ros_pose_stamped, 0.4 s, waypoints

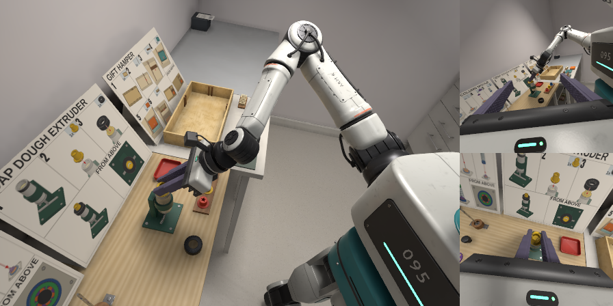R 535 -328 163, 68 -18 -71, -27 -96 -1, 23. L 347 101 348, 22 -97 -7, -97 -21 -10, 128. Base. Camera 497 73 721, -21 -65 -73, -98 19 12
right_pose: {position: {x: 0.5348, y: -0.3275, z: 0.1625}, orientation: {x: 0.916, y: -0.127, z: 0.377, w: 0.048}}
right_gripper: {position: 0.0234}
left_pose: {position: {x: 0.3467, y: 0.1014, z: 0.3481}, orientation: {x: 0.547, y: -0.485, z: 0.554, w: 0.399}}
left_gripper: {position: 0.1280}
base: {forward: 0.0000, left: 0.0000, turn_left: 0.000}

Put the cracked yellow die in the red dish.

right_pose: {position: {x: 0.5336, y: -0.3367, z: 0.1800}, orientation: {x: 0.915, y: -0.134, z: 0.377, w: 0.051}}
right_gripper: {position: 0.0004}
base: {forward: 0.0001, left: 0.0000, turn_left: 0.000}
